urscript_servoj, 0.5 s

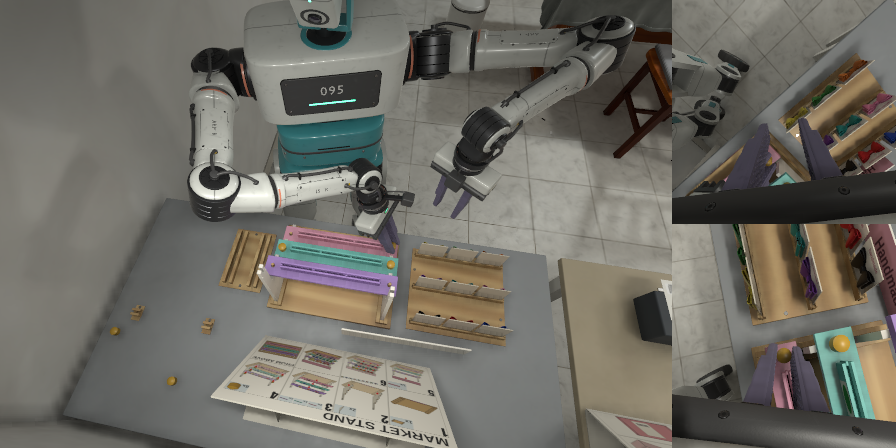R joints 92 2 -107 108 66 -61 -118, 360 125 889, 24 30 -92, 79 -61 0, 19. L joints 126 63 -118 132 105 -84 14, 329 250 1008, 0 0 -100, 77 63 0, 40. Torso joints 387. Base. Camera 723 -49 1730, -47 4 -88, 12 99 -2
servoj([1.6060, 0.0361, -1.8715, 1.8856, 1.1499, -1.0684, -2.0631]) # right
rq_move(217) # right
servoj([2.1954, 1.1009, -2.0535, 2.3056, 1.8262, -1.4584, 0.2390]) # left
rq_move(176) # left
set_torso([0.387])
set_base([0.000, 0.000, 0.0000])

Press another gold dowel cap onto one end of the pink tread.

servoj([1.5848, 0.0334, -1.8912, 1.8764, 1.1217, -1.0560, -2.0565]) # right
rq_move(255) # right
set_base([0.000, 0.000, -0.0003])
